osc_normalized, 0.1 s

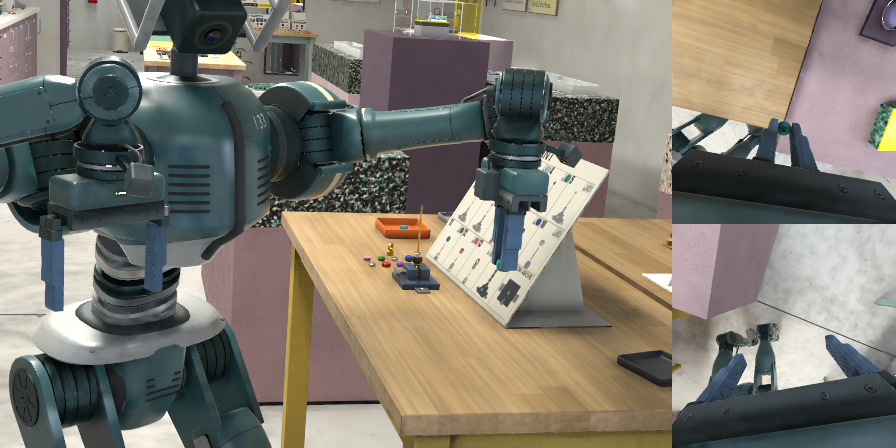R 297 -301 1054, 0 -1 -100, 0 -100 1, 110. L 461 185 1052, 0 0 -100, 84 -54 0, 17. Base. Camera 1173 -885 1383, -67 71 -23, 71 70 6

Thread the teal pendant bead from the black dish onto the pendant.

[0.000, 0.000, 0.000, 0.000, 0.000, 0.000, -1.00, -0.001, -0.007, 0.003, 0.000, 0.000, 0.000, 0.75, 0.000, 0.000, 0.000]
